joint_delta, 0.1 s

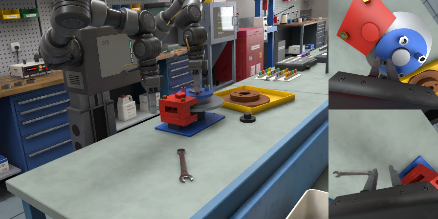R joints 117 23 -111 118 -70 18 130, 460 -160 142, -1 0 -100, -79 61 0, 32. L joints 130 10 -128 114 -48 24 -143, 464 110 155, 0 0 -100, -46 89 0, 18. Torso joints 711. Base. Camera 1210 -950 459, -63 72 -29, 76 64 -7

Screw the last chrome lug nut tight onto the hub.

R500501500500500500500500 L504496493500509501377515 B500500500
